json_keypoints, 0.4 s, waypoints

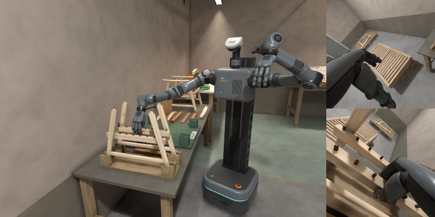R 755 -360 206, 0 1 -100, 94 33 0, 19, tips 16 28 123, 25 63 125, 6 64 124, -14 64 121. L 533 293 548, 0 0 -100, -100 0 0, 96, tips 17 13 122, 29 -106 123, 6 -107 125, -18 -107 121. Base. Camera 1582 531 703, -74 -62 -27, -63 77 -4
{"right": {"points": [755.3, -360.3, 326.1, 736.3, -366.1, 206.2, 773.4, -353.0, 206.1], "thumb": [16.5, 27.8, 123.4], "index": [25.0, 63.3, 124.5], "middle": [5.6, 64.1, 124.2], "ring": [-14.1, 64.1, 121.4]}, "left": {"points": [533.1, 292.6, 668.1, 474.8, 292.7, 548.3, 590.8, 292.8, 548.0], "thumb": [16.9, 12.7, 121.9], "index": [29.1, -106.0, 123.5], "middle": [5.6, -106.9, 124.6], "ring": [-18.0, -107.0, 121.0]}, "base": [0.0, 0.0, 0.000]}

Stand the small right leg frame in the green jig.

{"right": {"points": [753.6, -359.9, 407.3, 742.0, -363.5, 287.3, 765.2, -355.3, 287.3], "thumb": [23.1, 73.5, 98.9], "index": [23.0, 35.4, 112.4], "middle": [5.6, 50.1, 119.0], "ring": [-13.1, 56.1, 118.4]}, "left": {"points": [530.7, 293.7, 668.9, 472.6, 293.6, 548.9, 588.6, 293.7, 548.9]}}
